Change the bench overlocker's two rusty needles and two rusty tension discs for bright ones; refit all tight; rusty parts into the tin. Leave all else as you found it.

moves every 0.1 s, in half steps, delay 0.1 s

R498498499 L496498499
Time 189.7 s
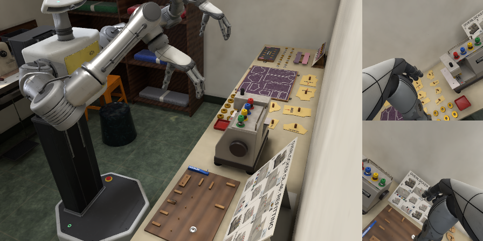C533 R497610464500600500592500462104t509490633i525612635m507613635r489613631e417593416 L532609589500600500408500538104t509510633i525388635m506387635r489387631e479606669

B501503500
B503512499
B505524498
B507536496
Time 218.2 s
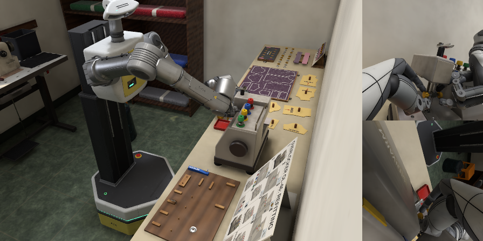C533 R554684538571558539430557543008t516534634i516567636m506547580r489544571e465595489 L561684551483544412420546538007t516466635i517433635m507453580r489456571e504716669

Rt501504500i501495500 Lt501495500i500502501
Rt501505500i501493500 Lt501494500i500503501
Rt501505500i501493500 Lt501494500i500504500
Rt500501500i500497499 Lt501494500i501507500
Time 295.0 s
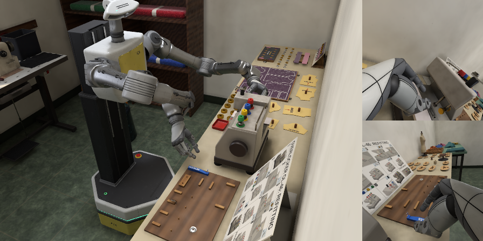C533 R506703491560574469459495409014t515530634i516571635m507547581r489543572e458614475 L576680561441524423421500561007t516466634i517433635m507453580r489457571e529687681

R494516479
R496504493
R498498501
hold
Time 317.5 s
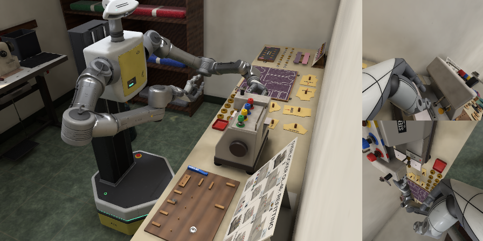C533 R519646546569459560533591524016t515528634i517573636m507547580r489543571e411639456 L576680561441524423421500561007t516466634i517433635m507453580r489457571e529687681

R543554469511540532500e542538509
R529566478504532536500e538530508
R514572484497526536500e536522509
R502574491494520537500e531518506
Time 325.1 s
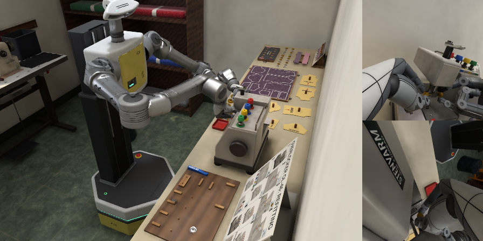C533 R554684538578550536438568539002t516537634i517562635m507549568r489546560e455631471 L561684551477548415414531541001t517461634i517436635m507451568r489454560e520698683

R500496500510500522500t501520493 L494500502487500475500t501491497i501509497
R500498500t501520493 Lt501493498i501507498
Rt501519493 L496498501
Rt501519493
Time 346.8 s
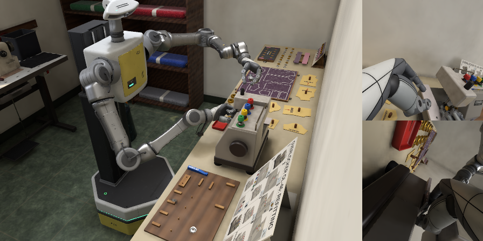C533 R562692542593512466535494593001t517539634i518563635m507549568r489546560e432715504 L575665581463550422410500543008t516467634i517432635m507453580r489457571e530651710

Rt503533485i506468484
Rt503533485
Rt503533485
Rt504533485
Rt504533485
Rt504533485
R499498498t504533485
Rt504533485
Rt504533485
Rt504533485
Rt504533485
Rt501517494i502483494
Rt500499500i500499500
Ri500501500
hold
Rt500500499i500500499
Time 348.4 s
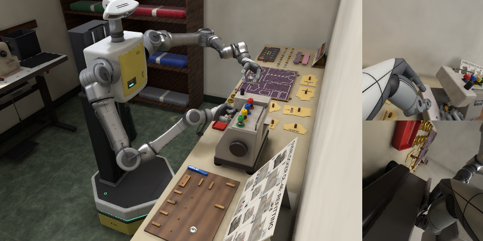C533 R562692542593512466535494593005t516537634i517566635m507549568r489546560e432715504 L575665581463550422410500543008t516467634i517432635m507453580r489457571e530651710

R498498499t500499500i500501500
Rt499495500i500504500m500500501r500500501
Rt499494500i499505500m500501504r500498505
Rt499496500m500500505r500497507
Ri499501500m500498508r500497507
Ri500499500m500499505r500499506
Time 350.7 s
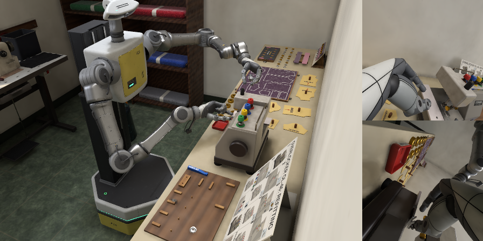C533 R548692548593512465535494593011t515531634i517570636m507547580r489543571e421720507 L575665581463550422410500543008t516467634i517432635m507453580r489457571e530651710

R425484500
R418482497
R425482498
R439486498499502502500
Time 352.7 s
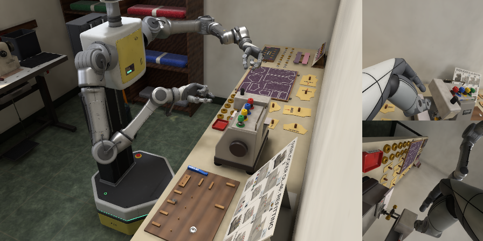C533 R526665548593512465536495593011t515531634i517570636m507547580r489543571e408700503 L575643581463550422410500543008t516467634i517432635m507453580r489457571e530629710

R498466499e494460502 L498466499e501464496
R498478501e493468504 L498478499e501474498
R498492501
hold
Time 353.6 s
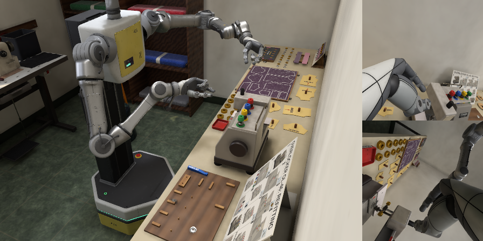C533 R526660548593512465536495593011t515531634i517570636m507547580r489543571e406694504 L575638581463550422410500543008t516467634i517432635m507453580r489457571e530624710

R502474491490498486500
R503456487479496477500
R502436485471494469500
R498418486462490459500e509464448
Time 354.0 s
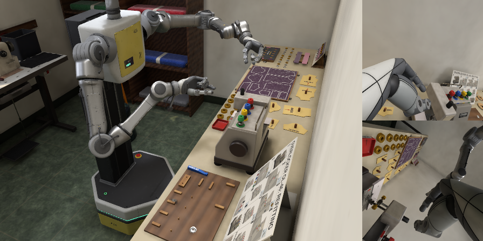C533 R527653546594497467533501594011t515531634i517570636m507547580r489543571e407691499 L575638581463550422410500543008t516467634i517432635m507453580r489457571e530624710

R490406494451488449500e508454440
R480398503441484442500
R467398517431478436500
R453408534419474433500
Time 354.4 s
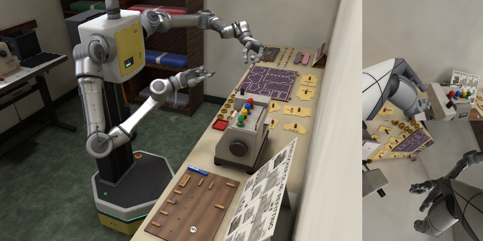C533 R524630547587452487529526592011t515531634i517570636m507547580r489543571e409680485 L575638580463550422410500543008t516467634i517432635m507453580r489457571e530624710

R438428546411472431500
R427458551402466431500e501412429
R422494548397462435500e499406434
R417532544385462436500e498398438
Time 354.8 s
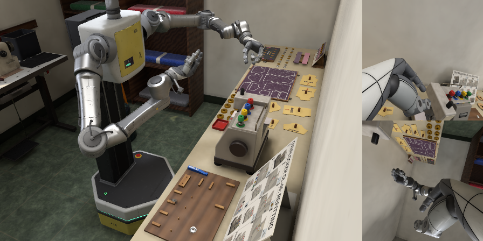C533 R509617559551428547534567566011t515531634i517570636m507547580r489543571e409661470 L575638580463550422410500543008t516467634i517432635m507453580r489457571e530624710

R411566537373462429500e495390443
R416600512364462427500e493384450
R432620471364462434500e487384460
R454622423364464444500e480386466
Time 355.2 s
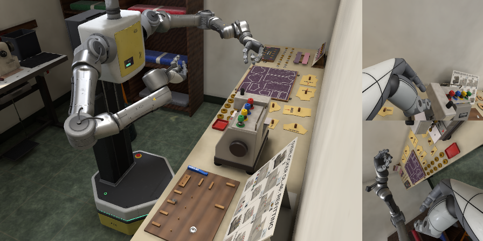C533 R490636566505489599564577505011t515531634i517570636m507547580r489543571e405637459 L575638580463550422410500543008t516467634i517432635m507453580r489457571e530624710

R475608385369468455500e479392475
R488586356377474465500e477404485
R496556339385480475500
R499526338398486482500
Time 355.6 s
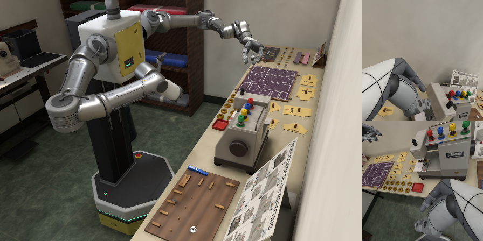C533 R485662539495573568586537466011t515531634i517570636m507547580r489543571e398615455 L575638580463550422410500543008t516467634i517432635m507453580r489457571e530624710

R499504351412492489500
R498488372428496493500
R497482397443498497500
R496482426458500499500
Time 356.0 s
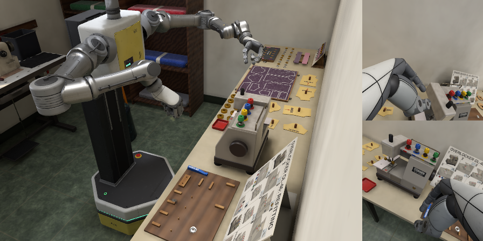C533 R485663506500599515590507458011t515531634i517570636m507547580r489543571e393603456 L575638580463550422410500543008t516467634i517432635m507453580r489457571e530624710

R497488459475500499500
R498494486
hold
hold
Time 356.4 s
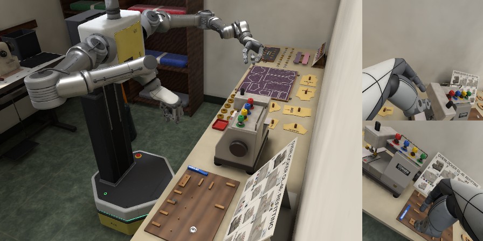C533 R485661498500600500590500457011t515531634i517570636m507547580r489543571e392601456 L575638580463550422410500543008t516467634i517432635m507453580r489457571e530624710

hold
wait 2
R499498504
hold
hold
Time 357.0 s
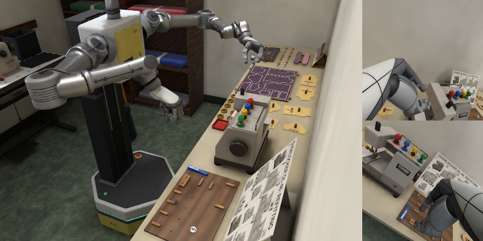C533 R485661498500600500590500457011t515531634i517570636m507547580r489543571e392602456 L575638580463550422410500543008t516467634i517432635m507453580r489457571e530624710

hold
hold
L495496497498502494500
L493494489498506486500
L488490480498510476500
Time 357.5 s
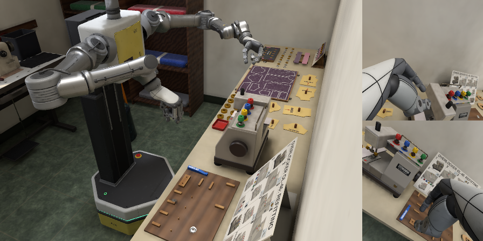C533 R485661498500600500590500457011t515531634i517570636m507547580r489543571e392602456 L574638579464551422411505545008t516467634i517432635m507453580r489457571e530624710

L482486472497514466500e511506480
L475484461496518455500e513506478
L465480454494522446500e515510471
L455476448491528436500e515510471
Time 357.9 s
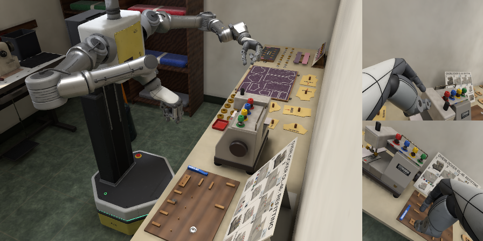C533 R485661498500600500590500457011t515531634i517570636m507547580r489543571e392602456 L570635571472560425424533555008t516467634i517432635m507453580r489457571e533626705

L441474442488532427500e517510464
L425470439486536419500
L408468436484540409500
L392466438479544400500
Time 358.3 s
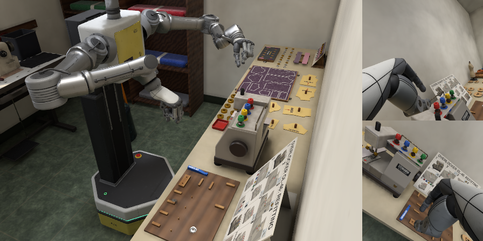C533 R485661498500600500590500457011t515531634i517570636m507547580r489543571e392601456 L555629558491565424474572564008t516467634i517432635m507453580r489457571e536629697

L379460446472546391500
L370456457467548380500
L367454470460548368500e520484453
L370450486453548357500e519474457
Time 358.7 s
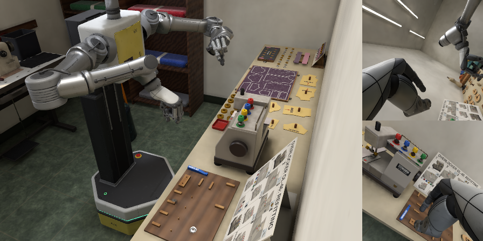C533 R485661498500600500590500457011t515531634i517570636m507547580r489543571e393602456 L529619547514541410562567540008t516467634i517432635m507453580r489457571e540628688

L378450502446548349500e518462466
L392454515441546346500e515452473
L407462523438544347500e513448478
L419474528437546351500e510444485
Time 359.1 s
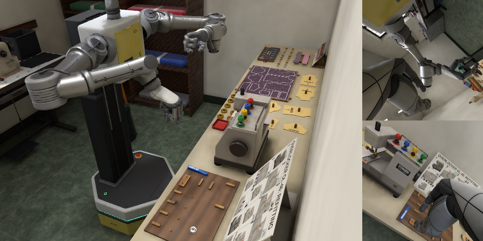C533 R485661498500600500590500457011t515531634i517570636m507547580r489543571e392601456 L505607549498487401596472502008t516467634i517432635m507453580r489457571e543619682

L430488534437548353500e508436490
L446504538442552356500e506438492
L459520538447556359500e505440495
L477534537454558363500e500440492
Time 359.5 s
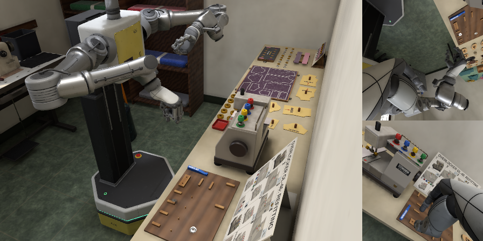C533 R485661498500600500590500457011t515531634i517570636m507547580r489543571e392602456 L490608557438480424520403510008t516467634i517432635m507453580r489457571e544606681

L495544536462558369500e498444494
L516550535471560377500e497448497
L534550532481560383500e498454494
L550550530488556389500
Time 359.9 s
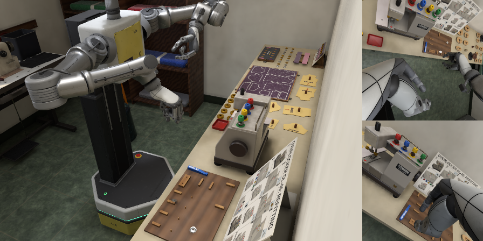C533 R485661498500600500590500457011t515531634i517570636m507547580r489543571e392602456 L492622566417537458446427541008t516467634i517432635m507453580r489457571e544595681

L561542525495552398500
L568534523501546406500
L570524520508542415500e499476488
L569516518511536425500
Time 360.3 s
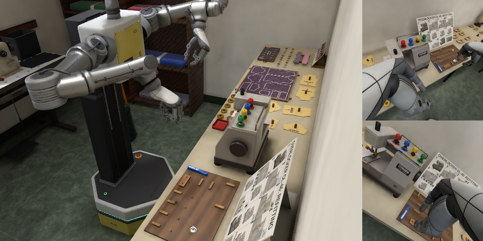C533 R485661498500600500590500457011t515531634i517570636m507547580r489543571e392602456 L508632571452586483429474566008t516467634i517432635m507453580r489457571e543588679

L564508514512530437500
L555502512512524447500e499484490
L544498511511518458500e501494489
L536496509509514466500e501494496
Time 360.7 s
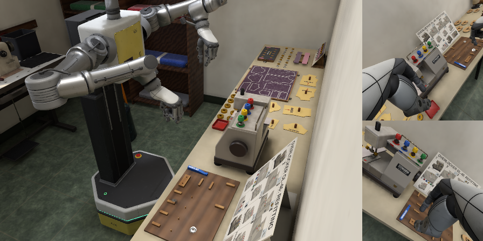C533 R485661498500600500590500457011t515531634i517570636m507547580r489543571e392602456 L523634574489599497437495578008t516467634i517432635m507453580r489457571e543585678

L524496506506510478500e501496496
L511498503503504487500
L503498503
hold
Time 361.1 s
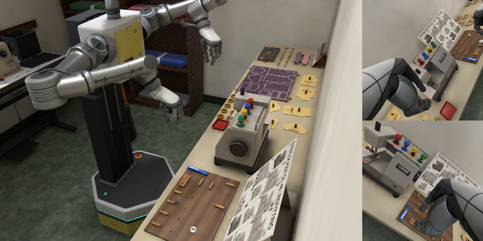C533 R485661498500600500590500457011t515531634i517570636m507547580r489543571e392601456 L527633575500600500440500580008t516467634i517432635m507453580r489457571e542584677

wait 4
L497498503
hold
hold
hold
B503497500
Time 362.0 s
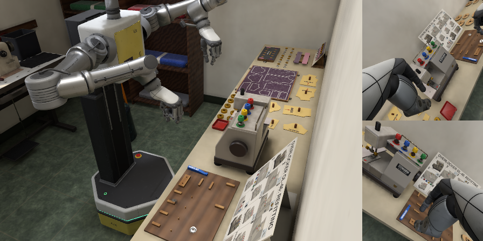C533 R485661498500600500590500457011t515531634i517570636m507547580r489543571e392601456 L527633575500600500440500580008t516467634i517432635m507453580r489457571e542584677

B511491500
L500500500 B521482499
B530473498
B537466497
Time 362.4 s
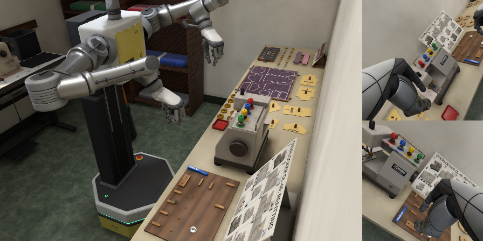C533 R489661489500600500590500457011t515531634i517570636m507547580r489543571e397602446 L531633566500600499440501580008t516467634i517432635m507453580r489457571e547584667

B543461497
B545459497
B545460497
B542463497
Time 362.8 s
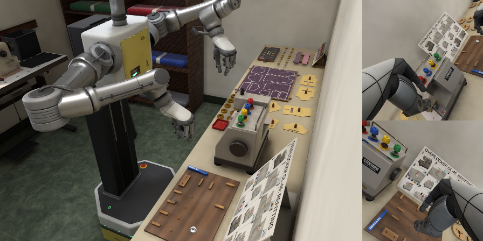C533 R498661463500600500590500456011t515531634i517570636m507547580r489543571e405601422 L541633539500600500441500581008t516467634i517432635m507453580r489457571e557584642

B537467498
B529473499
B520482499
B510491499
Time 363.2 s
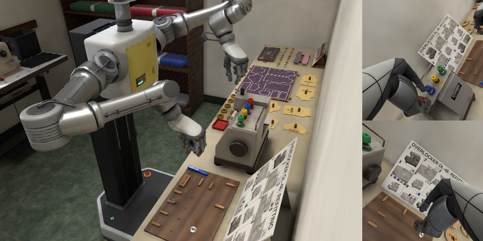C533 R504662446500600501590500456011t515531634i517570636m507547580r489543571e411601406 L547634522500600500441500581008t516467634i517432635m507453580r489457571e564584626

R496494509
hold
hold
hold
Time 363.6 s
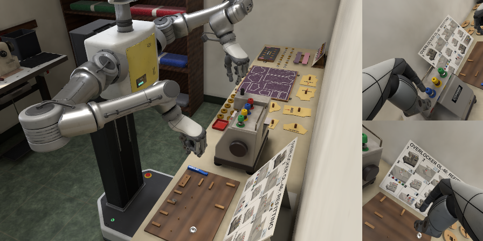C533 R504661447500600500590500456011t515531634i517570636m507547580r489543571e411601405 L547633523500600500442500581008t516467634i517432635m507453580r489457571e565584625

hold
hold
hold
hold
